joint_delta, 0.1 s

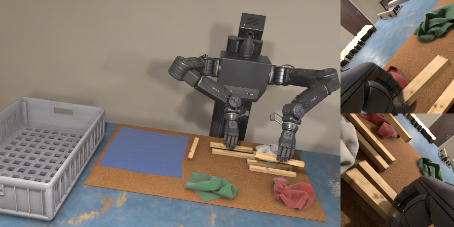R joints 104 27 -118 119 50 -67 100, 480 -39 31, 0 -1 -100, 99 11 0, 15, tips 12 25 104, 17 53 105, 3 52 105, -11 51 102, -23 49 92. L joints 111 32 -124 86 81 -42 50, 640 141 95, 0 0 -100, -98 22 0, 15, tips 13 -26 104, 17 -53 105, 4 -53 105, -10 -52 102, -23 -49 92. Torso joints 621. Base. Camera 1921 -243 807, -91 -6 -41, -11 99 10

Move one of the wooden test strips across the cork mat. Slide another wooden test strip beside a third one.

R492497497498490500505485t499520493i500488496m500495498r501496498l500499500 L462465488475439503599485t500480492i500512496m500506498r500503499l500501500 B500500500
